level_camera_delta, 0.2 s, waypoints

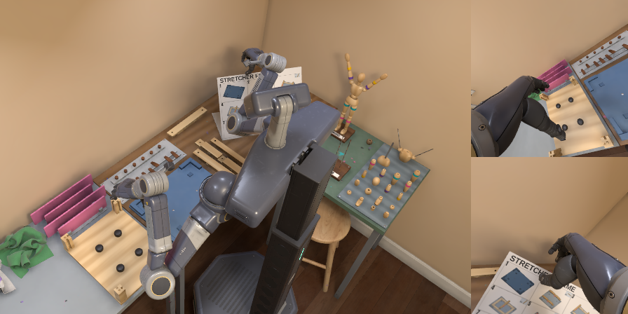R 150 1224 1580, -26 92 29, -29 -36 89, 31, tips 14 15 124, 15 79 125, 6 44 74, -10 40 66, -21 39 60. L -228 1264 869, 0 100 0, 82 0 -57, 96, tips 15 12 123, 21 -106 124, 4 -106 125, -13 -107 122, -28 -104 102. Base. Camera 1571, 7 76 65, 100 -9 0

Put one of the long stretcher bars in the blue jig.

R561506518499513507500t500499500i500500500m500500501r500500501l500500500 L500500500500500500500 B500500500
